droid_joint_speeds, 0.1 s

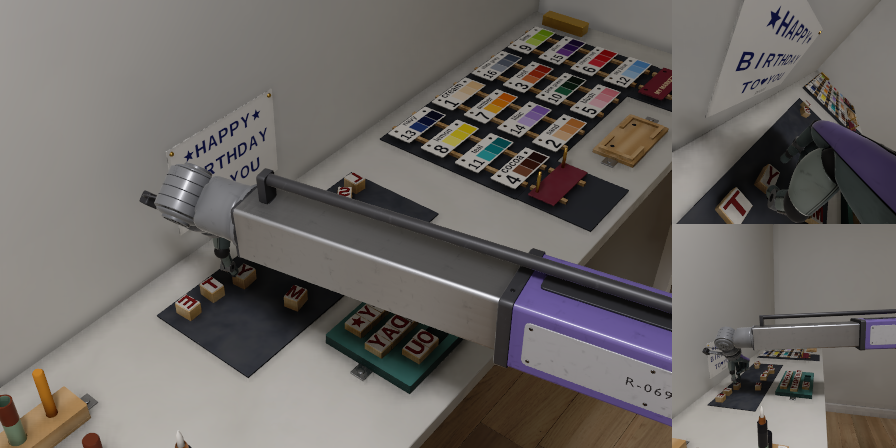R joints -18 88 321 -37 -90 93, 858 141 852, 0 0 -100, 27 -96 0, 17, tips 15 22 122, 15 73 123, 7 36 86, -9 31 78, -18 32 70. Torso joints 584. Base. Camera 10 692 1743, 58 -51 -64, -67 -74 -2

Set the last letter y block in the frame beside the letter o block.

[0.00, -0.09, 0.034, 0.00, -0.04, 0.19, 0.82, 0.000, 0.000, 0.000, 0.000, 0.000, 0.000, 0.000, 0.000, 0.000, 0.000, 0.000, 0.000, 0.000, 0.000, 0.000, -0.001, 0.000, 0.000, 0.00]
